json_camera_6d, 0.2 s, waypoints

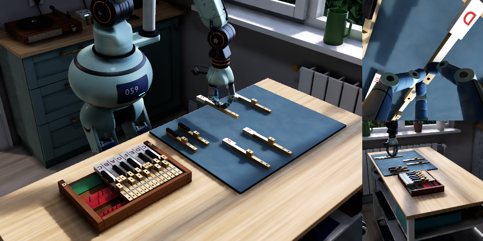R 134 -58 1524, 1 85 52, 75 -35 56, 10, tips 0 -3 144, 17 6 146, -17 6 146. Base. Camera 837, -1 -85 -52
{"arm": {"position": [0.134, -0.058, 1.524], "rotation": [-0.662, -0.380, 0.646, 0.750, -0.353, 0.560], "gripper": 0.010, "thumb": [0.000, -0.003, 0.144], "index": [0.017, 0.006, 0.146], "middle": [-0.017, 0.006, 0.146]}, "base": [0.000, 0.000, 0.000]}

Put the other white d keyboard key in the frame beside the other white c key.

{"arm": {"position": [0.101, -0.048, 1.485], "rotation": [-0.661, -0.393, 0.639, 0.750, -0.360, 0.555], "gripper": 0.000, "thumb": [0.000, -0.003, 0.144], "index": [0.009, 0.004, 0.143], "middle": [-0.008, 0.005, 0.143]}, "base": [0.000, 0.000, 0.000]}
